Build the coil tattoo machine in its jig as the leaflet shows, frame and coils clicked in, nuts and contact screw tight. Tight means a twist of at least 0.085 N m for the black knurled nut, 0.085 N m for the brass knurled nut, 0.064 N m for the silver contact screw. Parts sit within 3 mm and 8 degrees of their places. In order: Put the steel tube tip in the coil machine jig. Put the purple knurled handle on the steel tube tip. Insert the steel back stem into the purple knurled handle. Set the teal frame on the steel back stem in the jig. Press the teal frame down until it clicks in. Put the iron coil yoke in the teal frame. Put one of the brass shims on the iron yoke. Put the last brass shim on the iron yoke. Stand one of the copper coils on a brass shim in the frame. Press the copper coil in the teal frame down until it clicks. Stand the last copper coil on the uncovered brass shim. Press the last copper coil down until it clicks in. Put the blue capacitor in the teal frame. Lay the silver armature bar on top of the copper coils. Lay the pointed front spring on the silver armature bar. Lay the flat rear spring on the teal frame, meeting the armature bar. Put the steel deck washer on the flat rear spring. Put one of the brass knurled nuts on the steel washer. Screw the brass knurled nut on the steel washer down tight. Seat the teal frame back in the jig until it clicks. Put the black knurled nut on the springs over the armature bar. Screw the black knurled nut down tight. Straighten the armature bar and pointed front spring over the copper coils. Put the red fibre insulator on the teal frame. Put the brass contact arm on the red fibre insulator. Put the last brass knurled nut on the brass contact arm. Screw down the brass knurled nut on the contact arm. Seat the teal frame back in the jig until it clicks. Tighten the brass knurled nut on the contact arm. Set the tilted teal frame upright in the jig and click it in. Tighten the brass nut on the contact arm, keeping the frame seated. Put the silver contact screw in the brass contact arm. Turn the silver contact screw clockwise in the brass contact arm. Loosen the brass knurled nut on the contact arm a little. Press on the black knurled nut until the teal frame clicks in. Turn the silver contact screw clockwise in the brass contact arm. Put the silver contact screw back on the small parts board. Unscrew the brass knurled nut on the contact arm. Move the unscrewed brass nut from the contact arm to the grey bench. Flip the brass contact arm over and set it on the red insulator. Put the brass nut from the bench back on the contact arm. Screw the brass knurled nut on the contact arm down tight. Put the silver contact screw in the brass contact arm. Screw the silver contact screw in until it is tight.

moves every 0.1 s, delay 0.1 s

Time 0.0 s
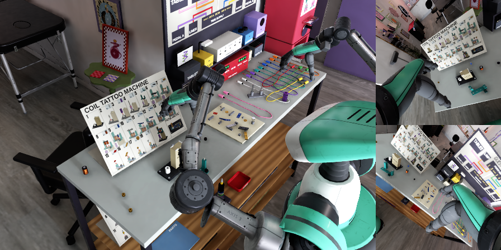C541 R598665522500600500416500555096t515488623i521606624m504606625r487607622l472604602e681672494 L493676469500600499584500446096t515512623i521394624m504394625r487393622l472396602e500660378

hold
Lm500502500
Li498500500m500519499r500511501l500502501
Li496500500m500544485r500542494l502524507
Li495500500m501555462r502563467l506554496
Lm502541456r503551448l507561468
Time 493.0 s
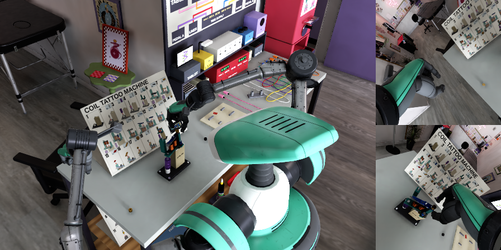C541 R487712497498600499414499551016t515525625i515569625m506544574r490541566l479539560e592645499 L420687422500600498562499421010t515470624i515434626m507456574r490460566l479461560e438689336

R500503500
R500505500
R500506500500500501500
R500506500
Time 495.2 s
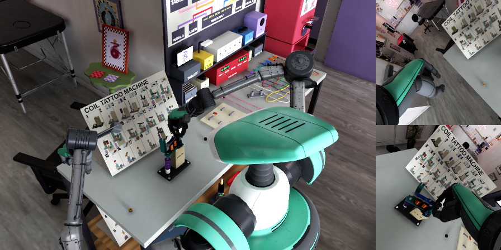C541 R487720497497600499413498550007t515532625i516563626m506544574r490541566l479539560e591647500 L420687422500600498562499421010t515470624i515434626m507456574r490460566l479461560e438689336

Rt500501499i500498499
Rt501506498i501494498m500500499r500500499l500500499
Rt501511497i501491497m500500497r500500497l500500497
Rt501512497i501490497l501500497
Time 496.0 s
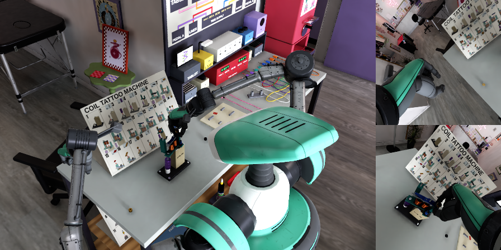C541 R487720497497600499413498550003t515534625i516560626m506544571r490540562l479539556e591647500 L420687422500600498562499421010t515470624i515434626m507456574r490460566l479461560e438689336

Rm500500497r500500497l500500498
hold
Rm500500497r500501497l500501498
hold
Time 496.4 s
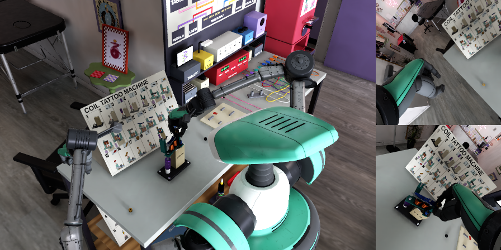C541 R487720497497600499413498550003t515534625i516560626m506544566r490541558l479540553e591647500 L420687422500600498562499421010t515470624i515434626m507456574r490460566l479461560e438689336

Rm500500497l500501499
R500499500500501500500r499501499l500501499
hold
R501500500500501500500
Rm500501499r500501499
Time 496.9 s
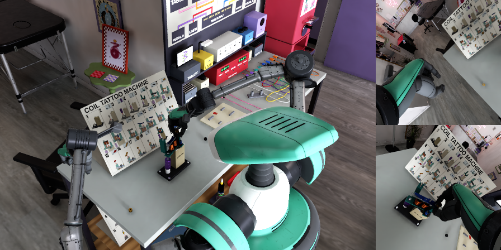C541 R487719497497600499414498551003t515534625i516560626m506544564r490542557l478541551e591647500 L420687422500600498562499421010t515470624i515434626m507456574r490460566l479461560e438689336

R501499499500501500500
hold
R500499500500501500500
R500500500500501500500
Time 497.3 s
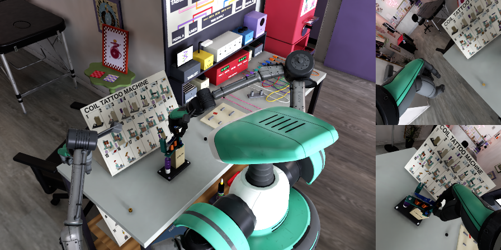C541 R488720497497600499414498552004t515534625i516560626m506545563r490543556l478541551e591646500 L420687422500600498562499421010t515470624i515434626m507456574r490460566l479461560e438689336

R501500500500501500500
R501499499500501500500
hold
R500499500500501500500
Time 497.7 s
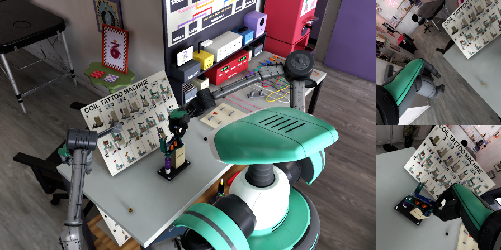C541 R488720497497600499415498553004t515534625i516560626m506545563r490543556l478541551e591646500 L420687422500600498562499421010t515470624i515434626m507456574r490460566l479461560e438689336

hold
R501499500500501500500
R501499499500501500500
R501500499500501500500
